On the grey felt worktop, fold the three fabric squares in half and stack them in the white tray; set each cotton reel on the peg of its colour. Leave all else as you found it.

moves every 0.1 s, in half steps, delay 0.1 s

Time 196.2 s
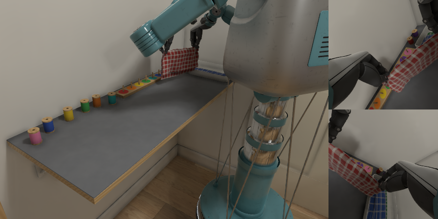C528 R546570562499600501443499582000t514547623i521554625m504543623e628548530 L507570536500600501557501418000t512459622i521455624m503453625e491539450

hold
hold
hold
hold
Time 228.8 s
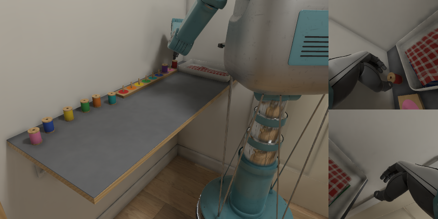C528 R611588565526594522549467581040t515519624i521574625m504574625e654559510 L523595602482598506479502402040t515481624i521426626m504425625e522553504

L501522498
L500530500
L500532500
L500530500
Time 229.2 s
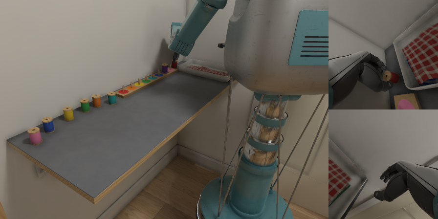C528 R611588565526594522549467581040t515519624i521574625m504574625e654559510 L523600602482598506479502402040t515481624i521426626m504425625e523553504

L500524500
L500514500
hold
hold
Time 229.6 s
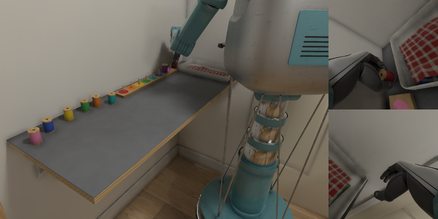C528 R611588565526594522549467581040t515519624i521574625m504574625e654559510 L523605602482598506479502402040t515481624i521426626m504425625e524554504

hold
Lt500495500i500506500m500505500
hold
Lt500495500m500505500
Lt500496500i500506500m500505500
Li500506500m500505500
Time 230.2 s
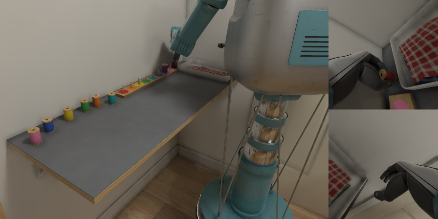C528 R611588565526594522549467581040t515519624i521574625m504574625e654559510 L523605602482598506479502402031t515477624i521431626m504430625e524554504

Lt500502500i500501500m500505500
Lm500505500
Lm500505500
Lt500496500i500504499m501500500
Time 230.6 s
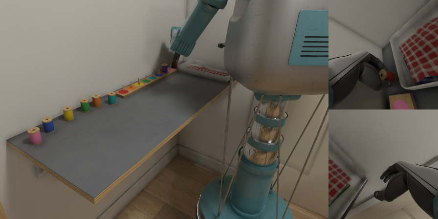C528 R611588565526594522549467581040t515519624i521574625m504574625e654559510 L523605602482598506479502402029t515478624i521433626m504435625e524554504

Lt500492499i500507499m501500499
Lt500493499i500505499m500499499
Lm500501499
Lt501494499i499504499
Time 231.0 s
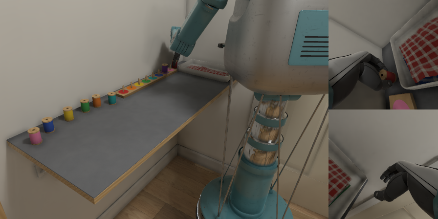C528 R611588565526594522549467581040t515519624i521574625m504574625e654559510 L523605602482598506479502402027t515477624i522435626m504435625e524554504

Li499505499
Lt501494499
L500496500
L500486500
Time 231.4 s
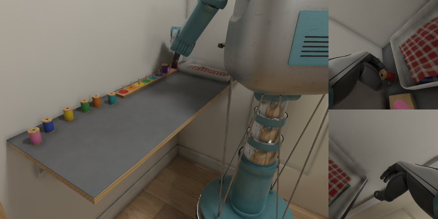C528 R611588565526594522549467581040t515519624i521574625m504574625e654559510 L523604602482598506479502402027t515477624i521434626m504435625e524554504

L500472500
L500458500
L498446493
L494434484
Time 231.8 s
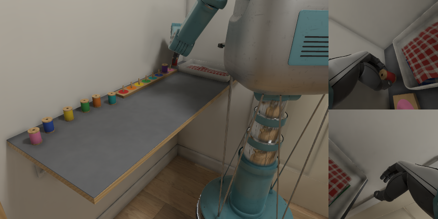C528 R611588565526594522549467581040t515519624i521574625m504574625e654559510 L523599602482598506479502402027t515477624i521434626m504435625e523553504

L484436467500496500500
L472446447500490500500t501493499
L464462431498488499500t501492499i500506499
L460476423498488499500m500502500e473512437
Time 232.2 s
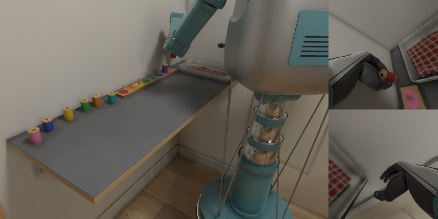C528 R611588565526594522549467581040t515519624i521574625m504574625e654559510 L520586594482598506482503402027t515477624i521434626m504435625e518554498

L457486420500488500500t501491498i500507498e475510429
L455492420500490500500e474506427
L455494420498490499500m500502499
L454498422498490499500
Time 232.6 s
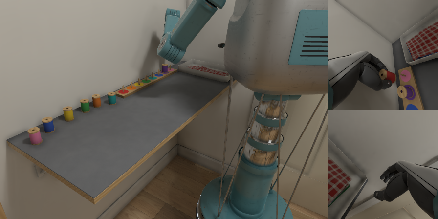C528 R611588565526594522549467581040t515519624i521574625m504574625e654559510 L510582577482598505491503400026t515476624i522435626m504436625e512556483

L452498421500490500500
L452500421500490500500
L452500421498490499500t501493499
L452502423498490501500t502492498
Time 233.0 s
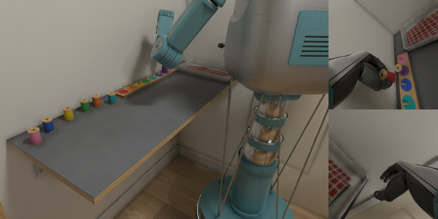C528 R611588565526594522549467581040t515519624i521574625m504574625e654559510 L500581560482598503498503400026t515476624i522435626m504436625e507555466

L452504423499492502500t501494499i499505499m500501500
L452504423500492500500
L450504423500492500500e512488431
L449504425500492500500
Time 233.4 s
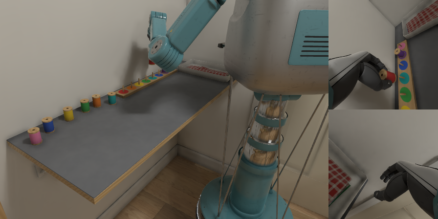C528 R611588565526594522549467581040t515519624i521574625m504574625e654559510 L490582543481598502505503400027t515477624i521434626m504436625e506552449

L449506425498490499500
L448506424498490499500
L448508424500492500500
L448510424499492502500
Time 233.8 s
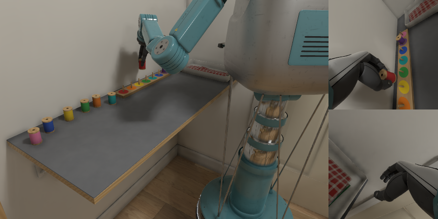C528 R611588565526594522549467581040t515519624i521574625m504574625e654559510 L477583524482598501512503401027t515477624i521434626m504436625e511547432

L450510429499492502500
L455512436500494500500
L458514446500494500500
L464514455
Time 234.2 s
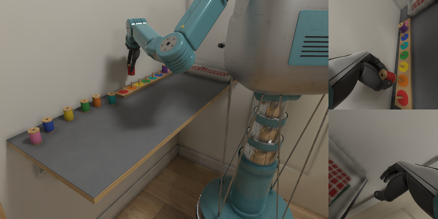C528 R611588565526594522549467581040t515519624i521574625m504574625e654559510 L467585509481598500517503401027t515477624i521434626m504436625e514543423

L472518464498498499500
L480522474498498499500
L488520484
L493516494
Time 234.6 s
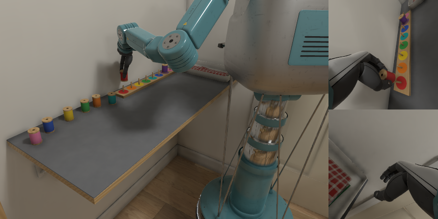C528 R611588565526594522549467581040t515519624i521574625m504574625e654559510 L461589503482598499519503402027t515477624i521434626m504436625e515542422

L498512499
hold
hold
hold
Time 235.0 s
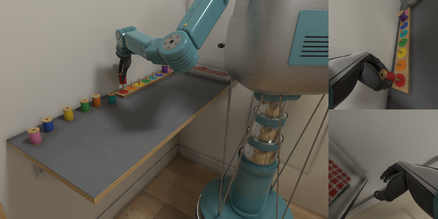C528 R611588565526594522549467581040t515519624i521574625m504574625e654559510 L461591502481598499519503402027t515477624i521434626m504436625e515542422

L501502498502500499500
L499504496505500497500
L499506498
L500508500
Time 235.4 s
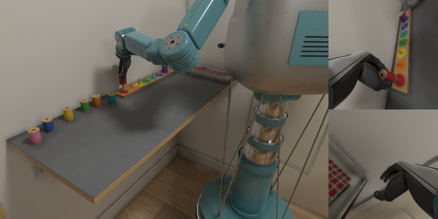C528 R611588565526594522549467581040t515519624i521574625m504574625e654559510 L460592501483598501519504402027t515477624i521434626m504436625e516542421

L500510500
L500512500
L500514500
L500516500
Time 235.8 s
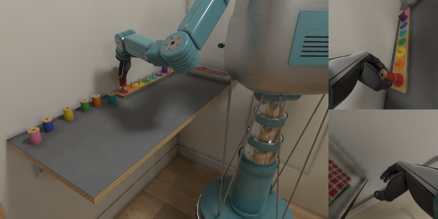C528 R611588565526594522549467581040t515519624i521574625m504574625e654559510 L461594502483598501519504402027t515477624i521434626m504436625e516543422

L500518500
L500520500
L500520500
L500518500
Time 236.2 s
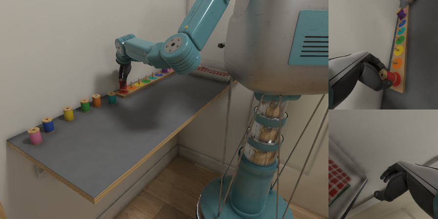C528 R611588565526594522549467581040t515519624i521574625m504574625e654559510 L460599502483598501519504402027t515477624i521434626m504436625e517544423

L500514500
L500512500
hold
hold
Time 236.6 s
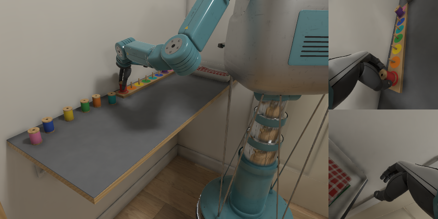C528 R611588565526594522549467581040t515519624i521574625m504574625e654559510 L460601502483598501519505402027t515477624i521434626m504436625e517545423

Lt500493499
Lt500494499
Lt500495500i500504499
L500502500t500499500i500501500m500501500
Lt501500500i500499500m500499500
Lt501501500i500498500m500498500
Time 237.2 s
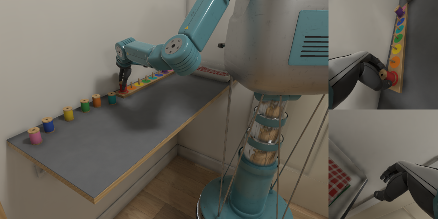C528 R611588565526594522549467581040t515519624i521574625m504574625e654559510 L461601502483598501519504402028t515478625i521434626m504436625e517545423

Lt501502500i500498500m500497500
Lt500503500i500497500m500497500
Lt500506500i500493500m500493500
Lt500504500m500492500
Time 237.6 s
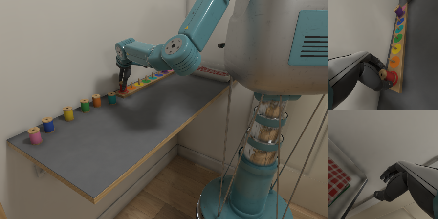C528 R611588565526594522549467581040t515519624i521574625m504574625e654559510 L461601502483598501519504402033t515480625i521431626m504433625e517545423

Lt500501500m500494500
Lt500498500
hold
hold
L500492500
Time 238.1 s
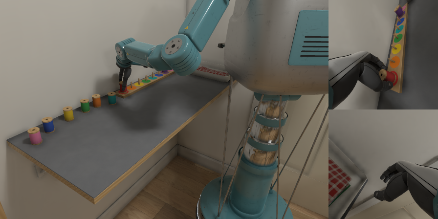C528 R611588565526594522549467581040t515519624i521574625m504574625e654559510 L461601502483598501519504402040t515481625i521426626m504426625e517545423

L500482500
L500470500
L500460500
L500452500
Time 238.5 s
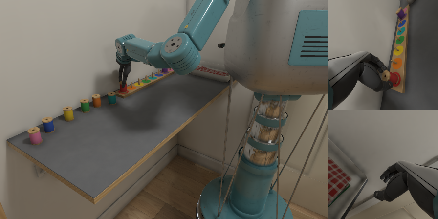C528 R611588565526594522549467581040t515519624i521574625m504574625e654559510 L460595502482598501519504402040t515481625i521426626m504426625e516543422

L500452500e493490494
L500460500
L500470500
L500484500
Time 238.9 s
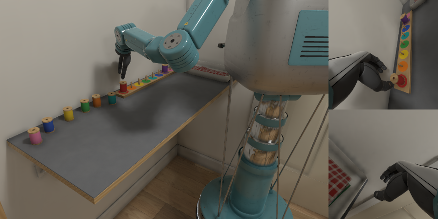C528 R611588565526594522549467581040t515519624i521574625m504574625e654559510 L461587501482598501519504402040t515481625i521426626m504426625e515542421

hold
hold
hold
B500501508
B499502523
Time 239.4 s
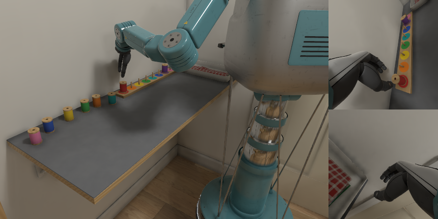C528 R610588565526594522549467581040t515519624i521574625m504574625e654559510 L460586501483598501519504402040t515481625i521426626m504426625e515541420

B497503539
B496505552
B496506561
B497506566
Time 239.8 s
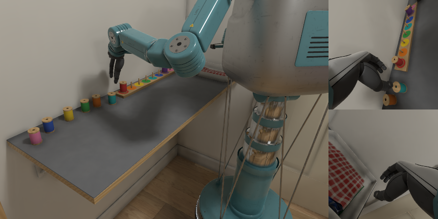C528 R595588562523594525538467587040t515519624i521574625m504574625e647559513 L455586479483598499532504405040t515481625i521426626m504426625e518541409

B496505566
B496505563
B497505555
B498504544
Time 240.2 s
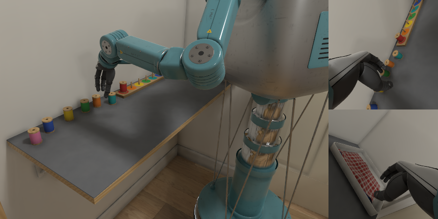C528 R572588555518594530520467592040t515519624i521574625m504574625e633559517 L451586445483598495550505414040t515481625i521426626m504426625e528541389

B498502530
B499501515
hold
hold
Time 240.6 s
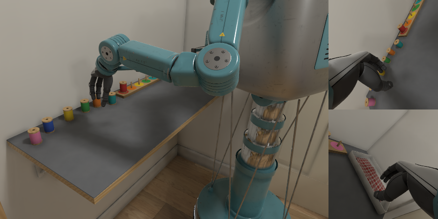C528 R564588551515594531512467594040t515519624i521574625m504574625e626559518 L452586432484598494557505418040t515481625i521426626m504426625e534541380

hold
hold
hold
hold
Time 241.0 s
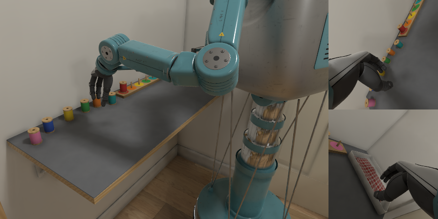C528 R564588551515594531512467594040t515519624i521574625m504574625e626559518 L452586432484598494557504418040t515481625i521426626m504426625e534541380

R501498498t500496500i500504500m500504500 L491500495500496500500t500501500i500499500m500499500
R504498498502498501500t500491500i500509500m500510500 L482500491501494498500
R504498498t500485500i500514500m500515500 L471498485501490498500
R507496498504496501500t500483500i500517500m500517500 L461498479503484500500
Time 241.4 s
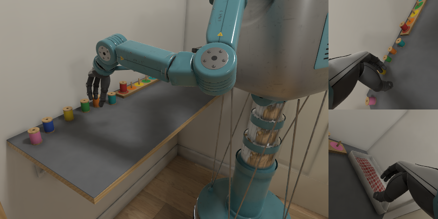C528 R564588551514594531512467594051t515514624i521580625m504580625e627559518 L449586431485599494559504420042t515481625i521425626m504425626e533541380

R507494498504496501500t500481500i500515500m500518500 L450498473503480500500
R508494496503496502500t501482499i500515500m500518500 L444500468503476500500
R508494496503496502500t501487498i500510499 L439500467504474498500
R508494496504496501500i500508499 L439500467504472498500
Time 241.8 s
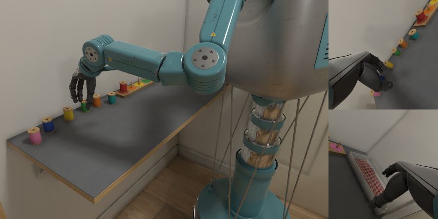C528 R566587550512593534509465593095t515492624i521601626m504602625e629560519 L438586425486599494572506430042t515481625i521425626m504425626e528541382

R509494495504496501500e517506495 L441500468504470498500
R511494493504494501500e519510489 L445500469503470500500
R512494494504494501500e520510491 L450500470501470498500
R512492497506494502500e520510491 L452502474502472497500
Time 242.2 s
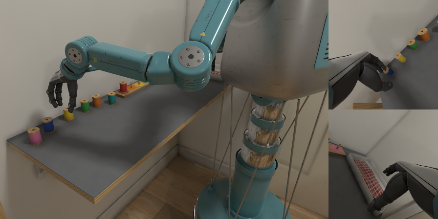C528 R568585549510592538506461592096t516488623i521605624m504606625e634562518 L425586417490599494587506450042t515481625i521425626m504425626e518542387

R511492496506494502500e522510489 L455504477504472498500
R512492494505494504500e520508491 L459506478503470500500
R513492493506494502500e522508492 L463504479503470500500
R512492494506494502500e522508489 L467506481504470498500
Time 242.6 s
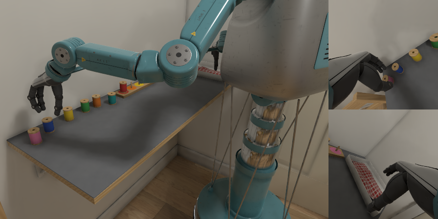C528 R571583548506590543502457590096t516488623i521606624m504606625e639564516 L416587412493600495595506471042t515481625i521425626m504425626e512542392

R512492494506494502500e520508488 L470508484504472498500
R511492496506494502500e522506489 L473510486503472500500
R511494496506494502500e520506488 L477510487503470500500
R511492496503496502500e520506488 L479510488504470498500
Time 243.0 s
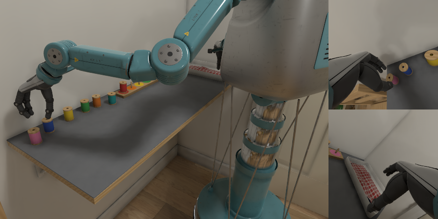C528 R573582547502589546499454589096t516488623i521606624m504606625e642565514 L410589409495600497599505490042t515481625i521425626m504425626e508542395

R511494496503496502500e520506488 L483512492502474497500
R509494495506494502500e517506488 L488510493501476498500
R509494495e517506488 L492510494503480500500
R508494496504496501500e516504487 L495510496503484500500
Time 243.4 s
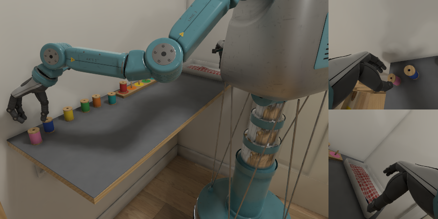C528 R575580546499587549497451587096t516488623i521606624m504606625e647567511 L407591407497600499599503509042t515481625i521425626m504425626e505543400

R507496498504496501500 L496510499501486498500
R507496498 L497510498501490498500
R504498498502498501500 L497510500500494500500
L498512499
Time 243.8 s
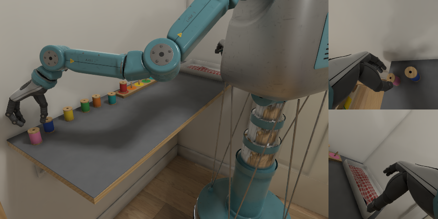C528 R576579546498586551495449586096t516488623i521606624m504606625e649567510 L406593407498600500598502518042t515481625i521425626m504425626e503543403

hold
hold
hold
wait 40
L500504500
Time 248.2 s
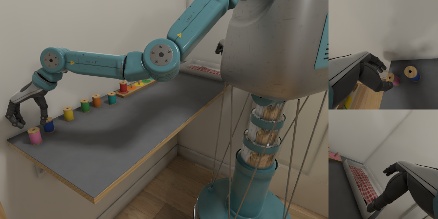C528 R576579546497586551495449586096t516488623i521606624m504606625e650567510 L406594407498600499598502519042t515481625i521425626m504425626e503544403

L498510499
L497518500
L497522500
L500528500
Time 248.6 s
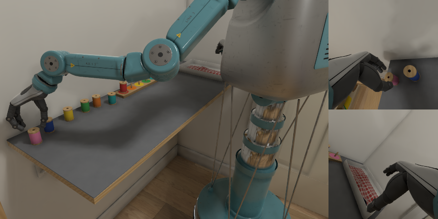C528 R576579546497586551495449586096t516488623i521606624m504606625e650567510 L406597407498600499598502519042t515481625i521425626m504425626e503544404

L501532498
L500532500
L500526500
L500514500
